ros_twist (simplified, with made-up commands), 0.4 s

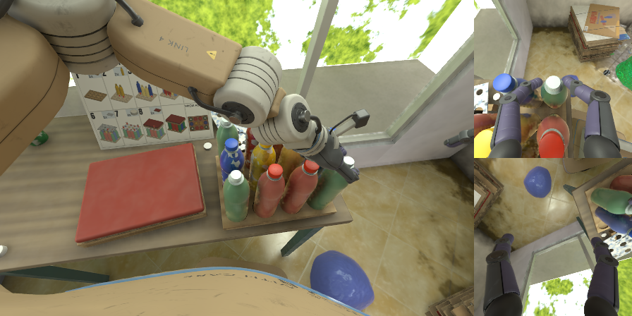R 332 -405 1127, 14 -5 -99, 29 96 0, 126, tips 0 -74 146, 0 74 147. L 362 -200 1029, 24 -73 -64, -95 -31 0, 34, tips 0 25 146, 0 -25 147. Base. Head 7 55. Camera 91 6 1385, 57 8 -82, 13 -99 0

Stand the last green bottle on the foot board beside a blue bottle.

right_twist: {linear: {x: 0.000, y: 0.000, z: 0.000}, angular: {x: 0.00, y: 0.00, z: 0.00}}
right_gripper: {position: 0.126}
right_thumb: {thumb_x: 0.000, thumb_y: 0.000, thumb_z: 0.000}
right_index: {index_x: 0.000, index_y: 0.000, index_z: 0.000}
left_twist: {linear: {x: -0.001, y: 0.006, z: 0.023}, angular: {x: 0.00, y: 0.00, z: 0.00}}
left_gripper: {position: 0.041}
left_thumb: {thumb_x: 0.000, thumb_y: 0.006, thumb_z: 0.000}
left_index: {index_x: 0.000, index_y: -0.007, index_z: 0.000}
cmd_vel: {linear: {x: 0.000, y: 0.000}, angular: {z: 0.000}}
head: {pan: 0.00, tilt: 0.00}
